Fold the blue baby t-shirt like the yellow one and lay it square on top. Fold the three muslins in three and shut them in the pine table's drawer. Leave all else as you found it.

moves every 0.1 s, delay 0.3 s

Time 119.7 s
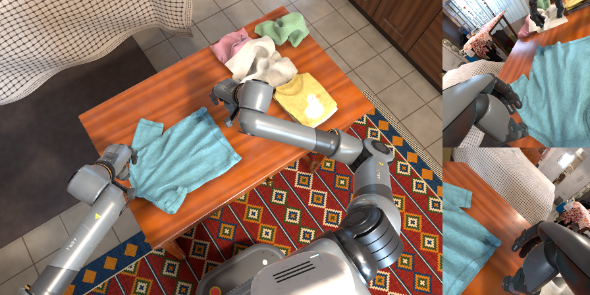C568 R501745378501600500435501576044t517517624i526577625m506577625r485576621e597728330 L434744331500600500483500402025t517474623i525432624m506432624r486432621e404688220

R499497508500495500500t500507499i500494499m500497500r500496500 L485497529501497501500
R499498508500495500500t500501500i500497500m500497500 L485497530501498501500
R499498507500495500500t500507499i500495499r500497500 L485498530500498500500
R499499506500496500500t499497501i500500501 L486499527500497500500
R499500506500497500500t500501500i500498500m500499500 L488500523
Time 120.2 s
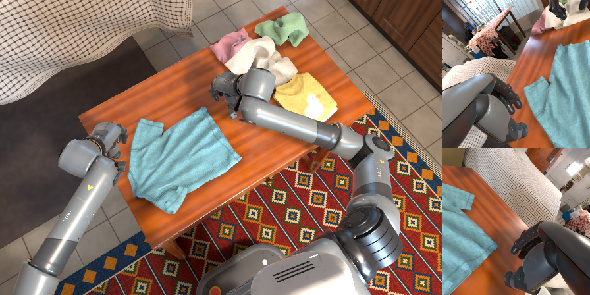C568 R501743382501600500428501569028t517526623i526570624m506572624r485571621e596727332 L426742346500600500488500401025t517474623i525432624m506432624r486432621e405691232

R499500504500498500500t501509498i500494499m500496499 L491500517501499501500
R499500502t500499500i500499500m500500501 L494500511501499501500
R500500501500499500500m500499500 L497501506
Ri500503501
hold
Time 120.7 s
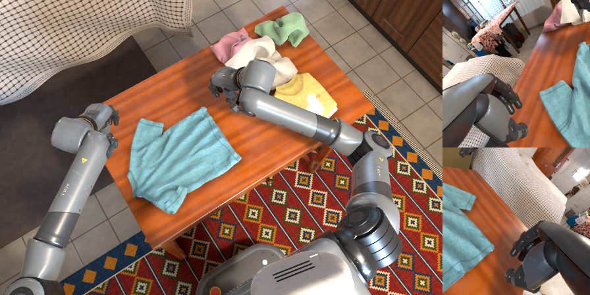C568 R500742385501600499424501565019t518531622i525565624m506568624r485569621e595725333 L420741359500600500491500400025t517474623i525432624m506432624r486432621e408693244

hold
hold
hold
L501500499
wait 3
R498501495500499500500 L501501501
